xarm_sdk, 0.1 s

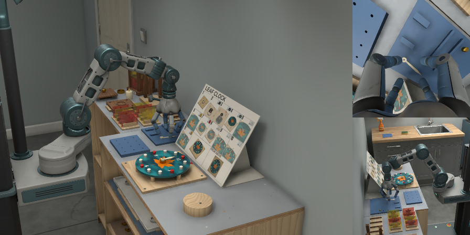R 578 128 38, -3 0 -100, 98 -17 -3, 68, tips 0 -44 158, 43 0 158, 0 43 158, -43 0 157. Base. Camera -140 -1639 871, 37 85 -38, 92 -39 0
arm.set_servo_cartesian([577.6, 127.5, 38.1, -178.2, 0.1, 79.9])
arm.set_gripper_position(360)
arm.move_thumb(0.0, -43.5, 157.8)
arm.move_index(43.2, 0.0, 157.5)
arm.move_middle(0.0, 43.5, 157.5)
arm.move_ring(-43.0, 0.0, 157.4)
base.move(0.0, 0.0, 0.0)

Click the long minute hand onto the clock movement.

arm.set_servo_cartesian([577.7, 127.9, 38.5, -178.4, 0.1, 80.4])
arm.set_gripper_position(361)
arm.move_thumb(0.0, -43.7, 157.8)
arm.move_index(43.1, 0.0, 157.3)
arm.move_middle(0.0, 43.8, 157.5)
arm.move_ring(-43.8, 0.0, 157.2)
base.move(0.1, 0.0, 0.0)
